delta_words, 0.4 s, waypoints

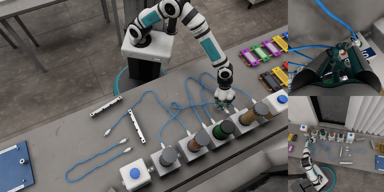R 464 1045 425, 22 86 -46, 37 -50 -78, 24, tips 0 25 106, 10 -3 144, -16 -19 78, 5 -9 124, -9 -2 144. Base. Camera 1097, 0 90 43, 100 0 0

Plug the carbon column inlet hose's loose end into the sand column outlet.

R left 2 down 4 near 3 tipaway 2 cw 3 tipleft 1 open 7t500503494i487501492m503502516r508492485l513501492 B500500500
